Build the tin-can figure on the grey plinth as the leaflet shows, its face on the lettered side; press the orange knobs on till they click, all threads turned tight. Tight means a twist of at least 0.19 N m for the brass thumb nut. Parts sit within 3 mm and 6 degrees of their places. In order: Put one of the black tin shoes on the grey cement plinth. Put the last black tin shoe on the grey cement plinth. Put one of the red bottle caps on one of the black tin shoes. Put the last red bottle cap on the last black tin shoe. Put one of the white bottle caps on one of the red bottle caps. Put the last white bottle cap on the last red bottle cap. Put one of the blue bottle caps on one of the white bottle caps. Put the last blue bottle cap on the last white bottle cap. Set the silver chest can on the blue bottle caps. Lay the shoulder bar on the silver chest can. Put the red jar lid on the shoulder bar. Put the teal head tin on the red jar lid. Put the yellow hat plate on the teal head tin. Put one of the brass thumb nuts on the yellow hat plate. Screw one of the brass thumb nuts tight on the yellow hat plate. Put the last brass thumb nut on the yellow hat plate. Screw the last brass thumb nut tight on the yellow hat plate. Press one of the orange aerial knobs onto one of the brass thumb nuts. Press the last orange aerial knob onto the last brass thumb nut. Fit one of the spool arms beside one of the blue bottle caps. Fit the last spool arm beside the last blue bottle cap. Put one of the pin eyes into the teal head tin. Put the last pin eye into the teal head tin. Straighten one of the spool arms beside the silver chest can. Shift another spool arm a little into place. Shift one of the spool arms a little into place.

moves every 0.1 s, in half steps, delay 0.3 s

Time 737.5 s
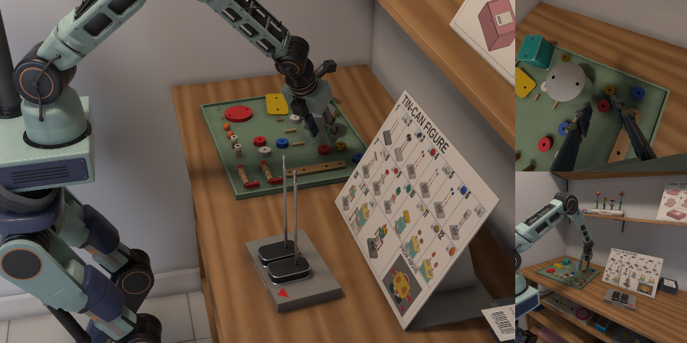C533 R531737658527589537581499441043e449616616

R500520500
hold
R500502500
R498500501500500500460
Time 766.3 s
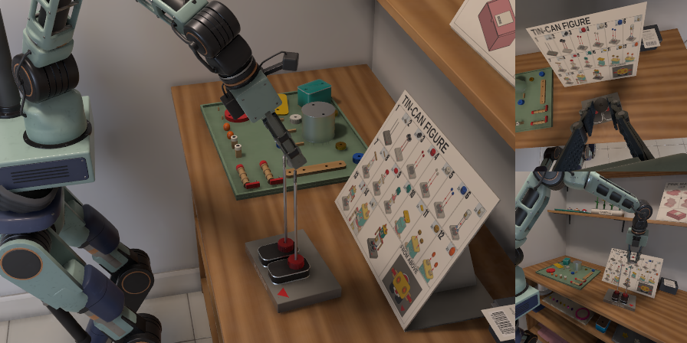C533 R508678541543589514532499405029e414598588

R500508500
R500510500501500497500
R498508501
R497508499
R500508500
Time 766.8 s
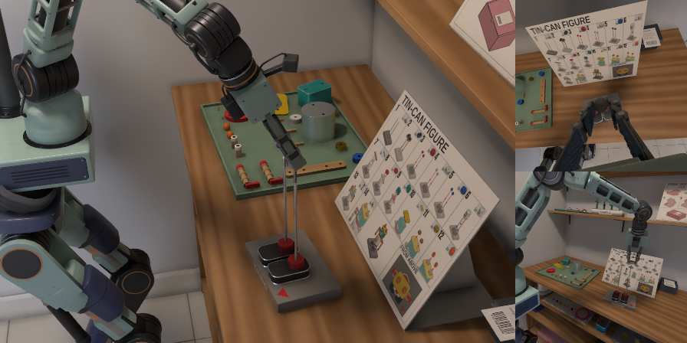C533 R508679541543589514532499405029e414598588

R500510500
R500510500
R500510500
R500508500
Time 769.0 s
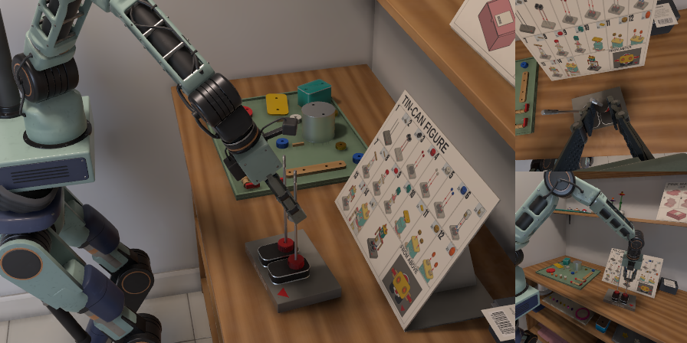C533 R508710541544588515532499405029e419604581

R498564501
R498548501
R500532500500500500513
R500514500
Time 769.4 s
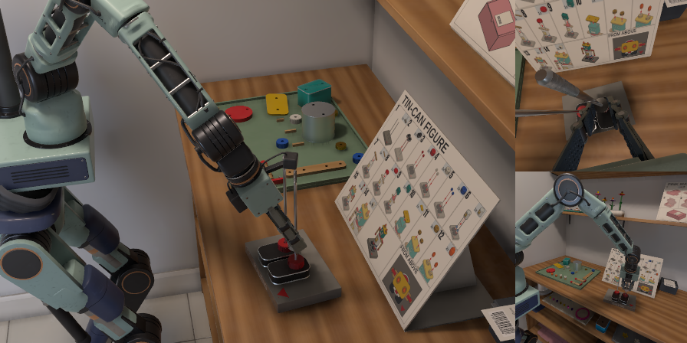C533 R508727541544588514532499405028e423611574

R500504500
hold
hold
hold
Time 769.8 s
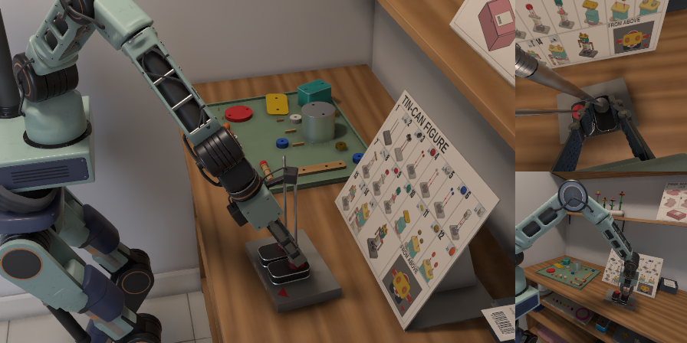C533 R508733541544588515533500405035e424614571

R492484497
R482464496
R464438496500498500500
R451424505500494500500
R442422523500488500500
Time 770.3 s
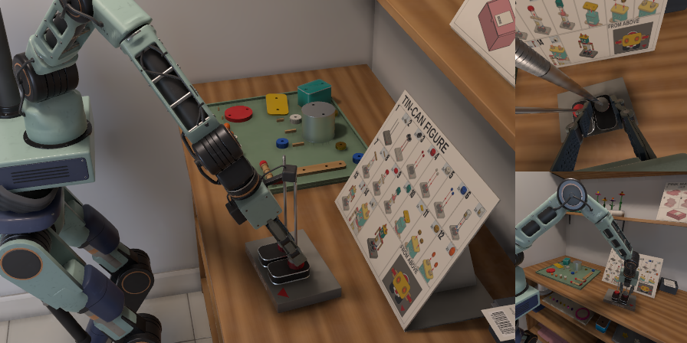C533 R507730540544588514532499405042e424613572

R437428543501480502500
R438442563501474502500
R442452579501468502500
R450464595501464502500
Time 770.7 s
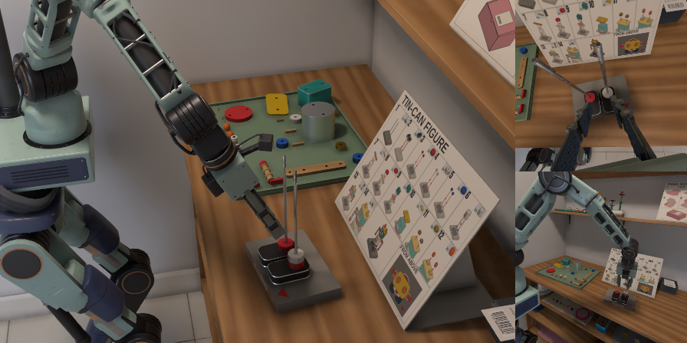C533 R497717542544588516536499407042e414603578

R461476600501464502500
R469486608503462501500
R477492608503462501500
R486498613501462502500
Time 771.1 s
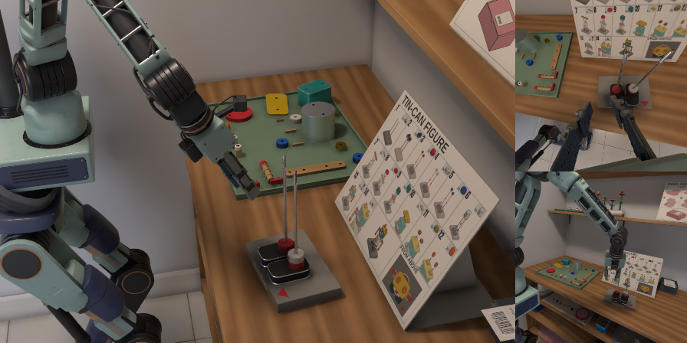C533 R484705561538589526558498419042e404594589

R491502615501464502500
R497506614501464502500
R502508609501464502500
R509512610502464499500
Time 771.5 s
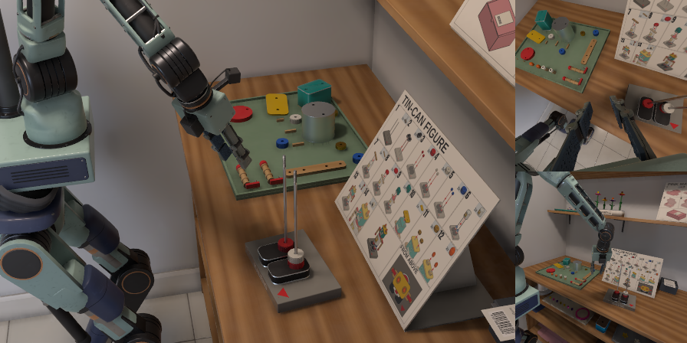C533 R480704585530589535578499437042e400590598

R512514613502464499503
R517516608501464502500
R522518605500464500500
R526520604502466499500
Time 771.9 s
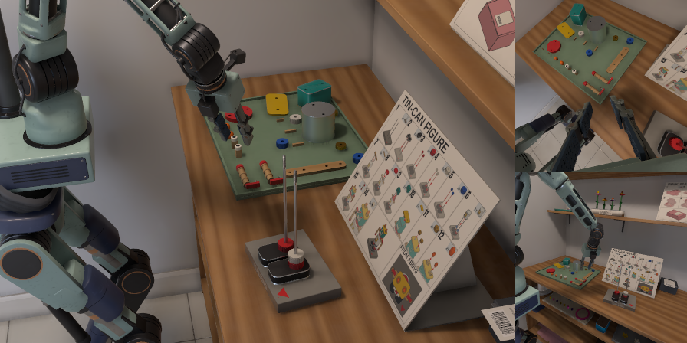C533 R481706609519589541592499460042e402589603

R528520607502464499500
R530522604500464500500
R534524602502464499500
R537526600502466499500
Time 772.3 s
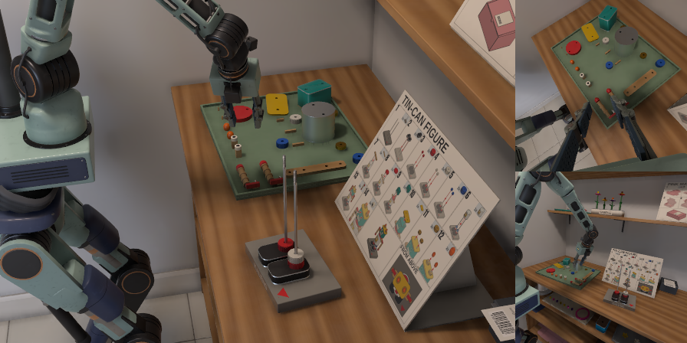C533 R485710632507589545599500486045e412592603

R539528599501466497500
R540528596499466498500
R542530595499466498500
R545532594501466497500
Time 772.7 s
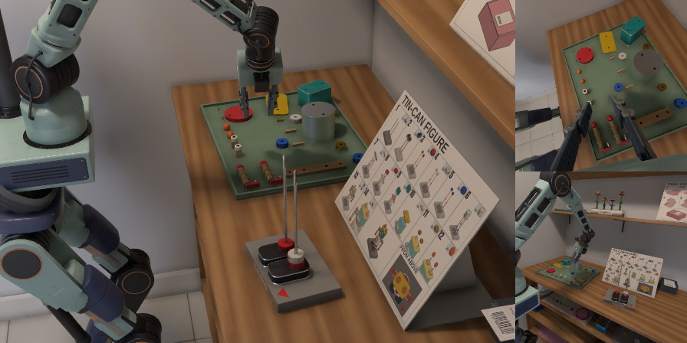C533 R493716654494589545599500514045e428600604

R548534594502466499500
R549536592502470499500
R551540591501474497500
R548542581501484497500
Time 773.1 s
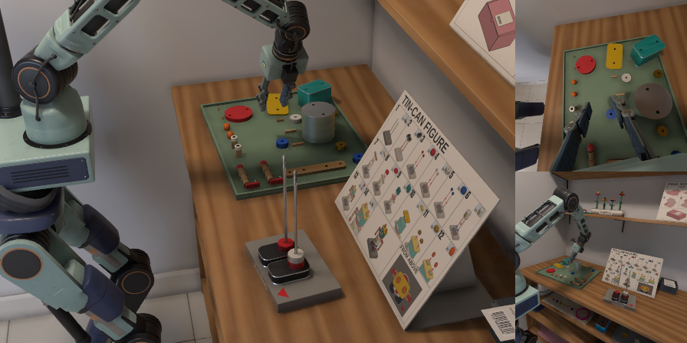C533 R502722675482589542592500539045e446613612

R543542568501490497500
R533538546
R520532526
R509516509
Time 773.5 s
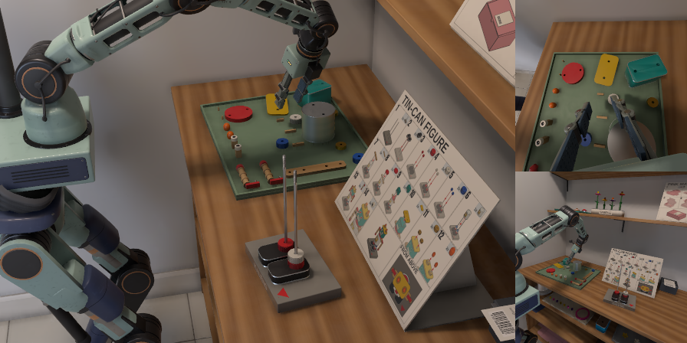C533 R513731693475589538584500555045e460631625

hold
hold
hold
R503512501
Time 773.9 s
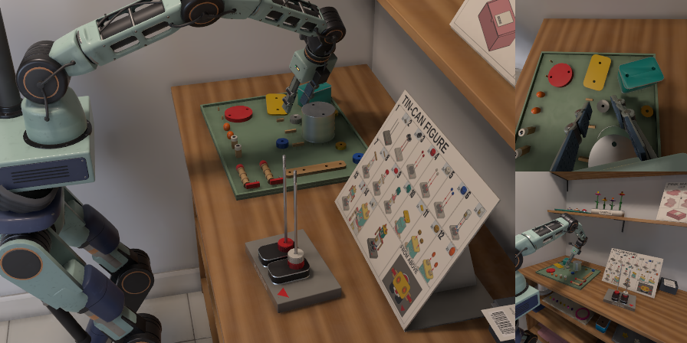C533 R517736698475589538583500556045e464640632

R500526500500498500500
R500536500
R500536500
R500528500
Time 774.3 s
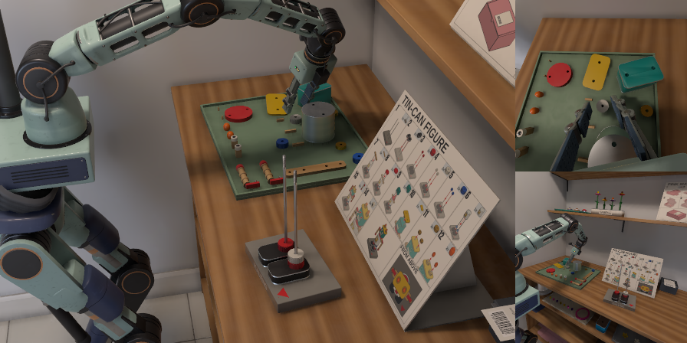C533 R517738698476589538583499556045e464641631

R500518500
hold
hold
hold
